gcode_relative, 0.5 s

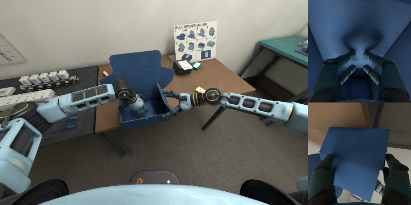R 454 -64 907, 19 84 -51, -96 5 -27, 112, tips 19 -66 131, 19 66 131, -19 66 131, -19 -69 130. L 473 65 846, 21 -29 -93, 90 42 7, 16, tips 19 16 131, 19 -16 131, -19 -17 131, -19 17 131. Base. Head 0 52. Camera 126 -2 1345, 62 0 -78, 0 -100 0

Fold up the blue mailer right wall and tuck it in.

T1 G91 G1 X3.9 Y-1.5 Z-0.2 A-20.0 B6.5 C1.2 S111.7
T1 M100 (ring) 0.0 3.0 1.2
T2 G91 G1 X0.0 Y0.0 Z0.0 A0.0 B0.0 C0.0 S39.2
